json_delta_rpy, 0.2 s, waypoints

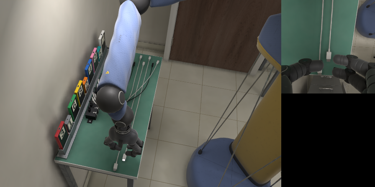R 719 -129 865, -1 1 -100, -81 58 1, 17, tips 0 -21 158, 15 19 160, -15 19 160. Base. Camera 896 324 1889, -28 -54 -79, -91 41 4

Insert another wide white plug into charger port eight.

{"arm": {"position": {"x": -2.7, "y": -3.3, "z": -16.5}, "rotation": {"roll": -0.2, "pitch": -0.4, "yaw": -0.5}, "index": {"index_x": 0.0, "index_y": -0.3, "index_z": 0.0}, "middle": {"middle_x": 0.0, "middle_y": 0.5, "middle_z": -0.1}}, "base": {"forward": 0.0, "left": 0.1, "turn_left": 0.0}}
